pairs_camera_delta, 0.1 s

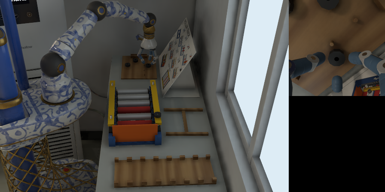R 24 -202 2085, -1 82 57, 97 -13 21, 42, tips 0 -29 147, 25 15 146, -24 15 146. Base. Camera 1071, 0 -82 -57

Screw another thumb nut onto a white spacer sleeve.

position x=-1 y=+14 z=+10 rotation rx=-0.1 ry=-1.3 rz=-0.7 grip=-1 thumb thumb_x=+0 thumb_y=+0 thumb_z=+0 index index_x=+1 index_y=+0 index_z=+0 middle middle_x=+0 middle_y=+0 middle_z=+0 | base forward=+0 left=+0 turn_left=+0.0
